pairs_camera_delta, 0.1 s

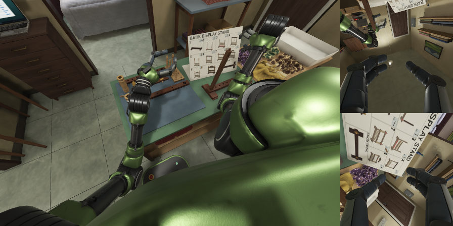R 447 -433 680, -6 -57 82, -58 -65 -49, 44, tips 0 -31 145, 12 30 147, -12 30 146. L -2 -239 485, 74 -66 10, -67 -74 10, 39, tips 0 29 145, 12 -28 146, -12 -27 146. Base. Head -26 61. Camera 673, 0 -48 -88

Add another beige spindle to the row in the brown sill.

R: position x=-36 y=-29 z=-26 rotation rx=+11.9 ry=-9.9 rz=+16.3 grip=+1 thumb thumb_x=+0 thumb_y=+0 thumb_z=+1 index index_x=+0 index_y=+0 index_z=+0 middle middle_x=+0 middle_y=+0 middle_z=+0 | L: position x=+0 y=+0 z=+0 grip=+1 thumb thumb_x=+0 thumb_y=+0 thumb_z=+0 index index_x=+0 index_y=+0 index_z=+0 middle middle_x=+0 middle_y=+0 middle_z=+0 | base forward=+0 left=+0 turn_left=+0.0 | head pan=+0.1 tilt=+0.0
